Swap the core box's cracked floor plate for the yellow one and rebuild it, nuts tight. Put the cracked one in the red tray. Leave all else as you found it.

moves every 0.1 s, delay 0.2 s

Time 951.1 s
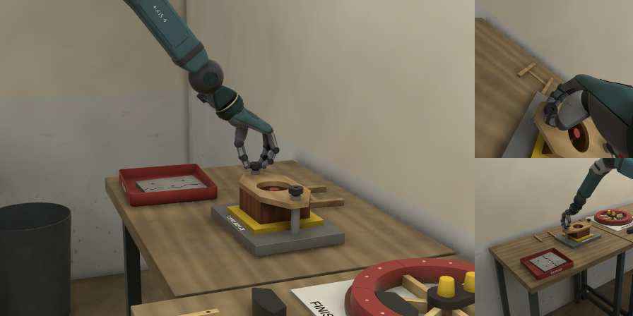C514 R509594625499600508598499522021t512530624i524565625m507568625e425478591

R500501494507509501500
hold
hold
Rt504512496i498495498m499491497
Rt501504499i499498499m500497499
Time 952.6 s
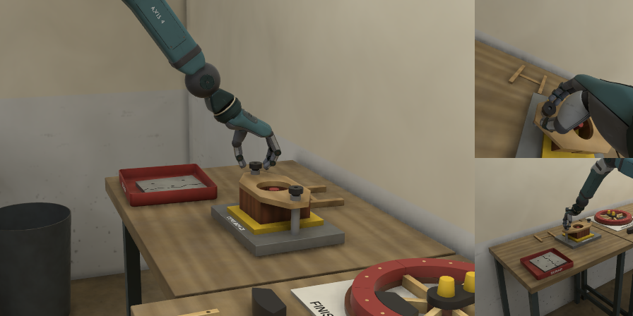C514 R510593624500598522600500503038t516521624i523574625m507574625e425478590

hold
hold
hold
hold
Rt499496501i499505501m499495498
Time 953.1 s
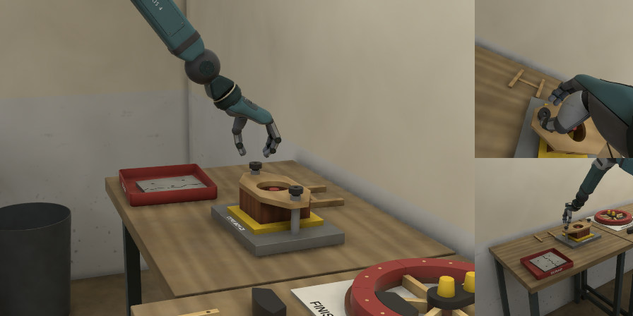C514 R510587624500598522600500504038t516521624i524573625m507574625e423472589

Rt499487502i497516502m498483487
Rt499476501i495526500m499471467
Rt500472499i494526498m500476458
Rt500479497i494517496m501487464
Ri496508498
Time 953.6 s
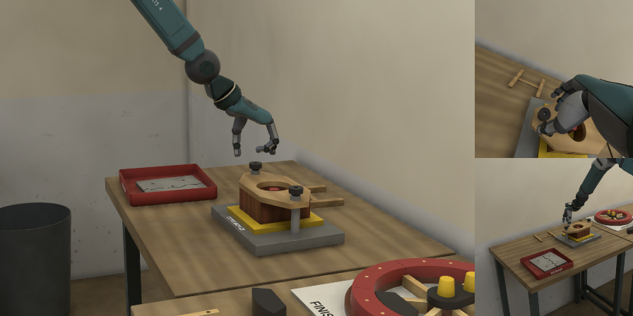C514 R510587624500598522600500504052t515504626i520593627m505550603e423472589

Rm500500492
Rt500498500
hold
R499500507499498500500t501510502i500490502
R497502521498495500500t501512502
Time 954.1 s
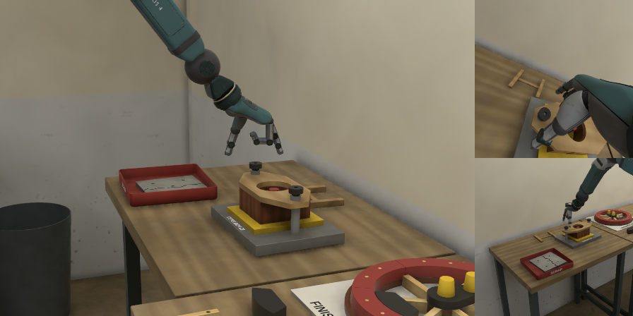C514 R510587624500598522600500504072t515488623i515606624m506544575e423472589

R495504534498491500500t500509501i500491501
R493505542497489499500t500503500
R493505543497489499500
R494503537498491499500
R496502526498494500500t500499499
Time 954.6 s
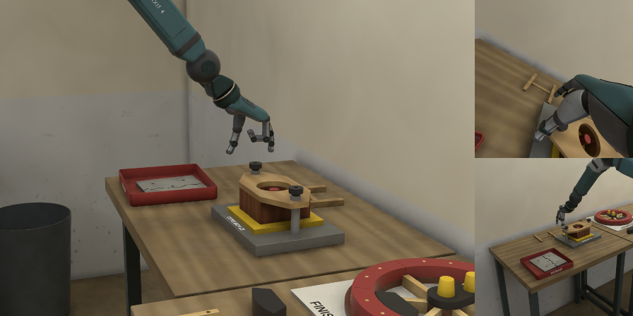C514 R507588638498598518599499517055t515498626i515595625m506544575e423475595

R498501514499497500500i500497500
Rt500507501i500491501m500500498
Rt500502500i500498500m500500499
Ri500503500
B503500500
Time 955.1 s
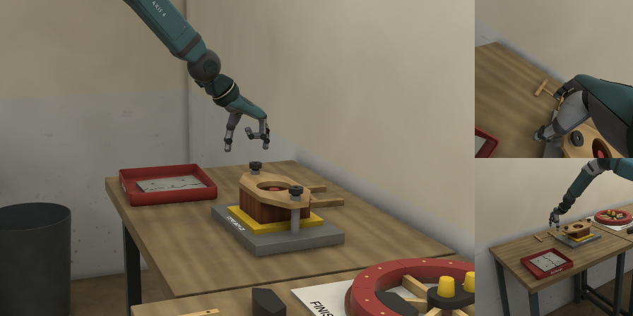C514 R506589647497599515597500524051t516500625i515589626m506544574e422479600

B513500500
B528500500
B543500500
B553500500
B559500500
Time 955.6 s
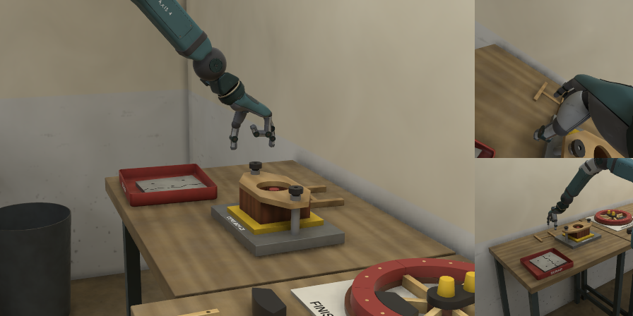C514 R511588651497599516597499524054t516499625i515594626m506544574e426479603

B560500500
B557500500
B548500500
B535500500
B520500500
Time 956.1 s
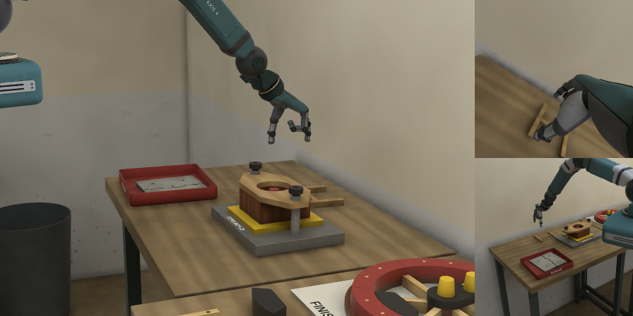C514 R536589670497599515597500524054t516499625i515594626m506544574e449479621

hold
hold
hold
hold
hold
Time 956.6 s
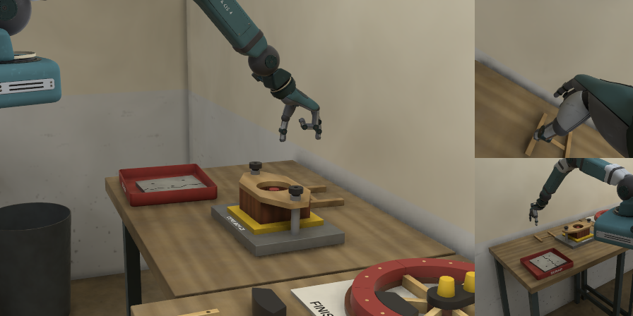C514 R541589674497599515597500524054t516499625i515594626m506544574e456479627

hold
hold
R500517499
R500535499
R500546499
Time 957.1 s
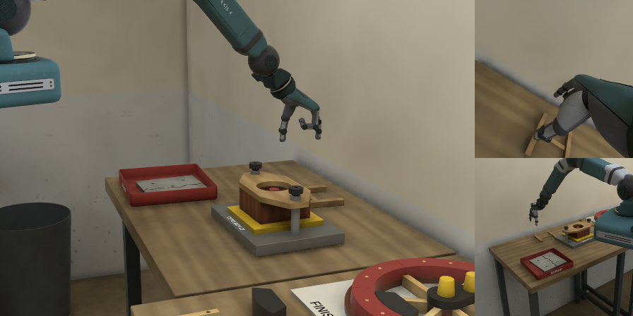C514 R541589674497599515597499524054t516499625i515594626m506544574e456479627

R501545499
R500546499
R499544499
R500535499
R500524498
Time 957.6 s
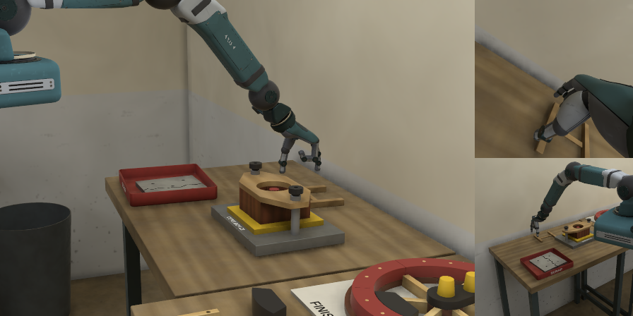C514 R541612674496599515597500524054t516499625i515594626m506544574e460496629

R501512495499500500500
R502505492
R504501489499500499500
R505501486498500499500
R507500484498499499500
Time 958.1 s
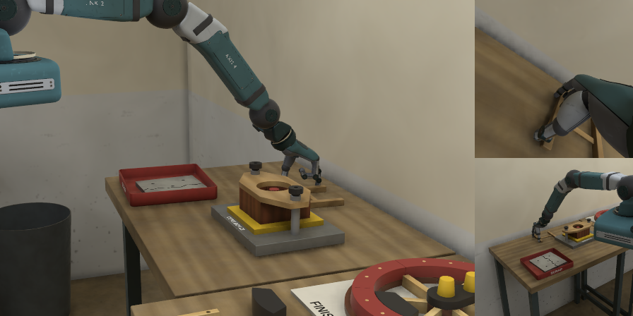C514 R541621671496599514597500524054t516499625i515594626m506544574e461506628

R508500483497499499500
R510499478496499499500
R512499472496499499500
R514500469495499499500
R515500468495499499500
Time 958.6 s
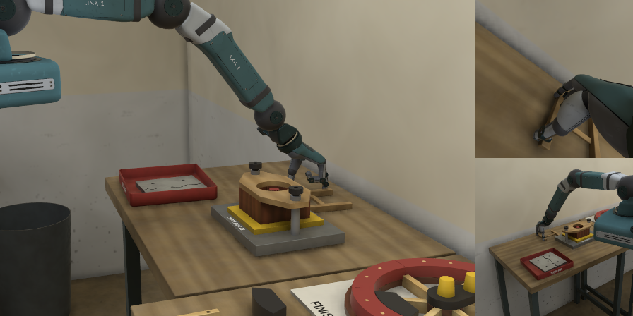C514 R546621662498600509597500525054t516499625i515594626m506544574e462506624

R515500468495499499500
R515499468495499498500
R514500468495498498500
R515500468495499499500
R515500468495499499500
